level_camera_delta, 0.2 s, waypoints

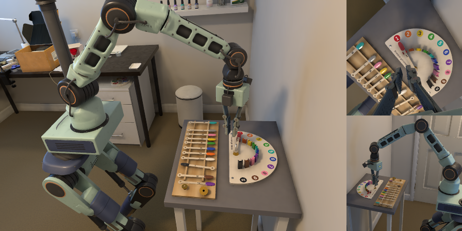R 158 561 747, 0 100 0, 83 0 -55, 14. Base. Camera 648, -5 54 84, 100 10 0

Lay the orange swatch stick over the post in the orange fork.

R456498488500547500500 B500500500
